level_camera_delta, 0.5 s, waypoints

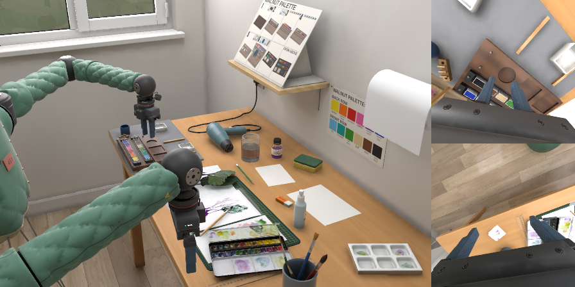R -79 667 848, 0 100 0, -24 0 97, 110. L -293 785 1768, 0 100 0, 75 0 -66, 35. Base. Camera 857, -1 43 90, 100 2 0

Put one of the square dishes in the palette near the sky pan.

R500500500 L584501480500437500500 B500500500
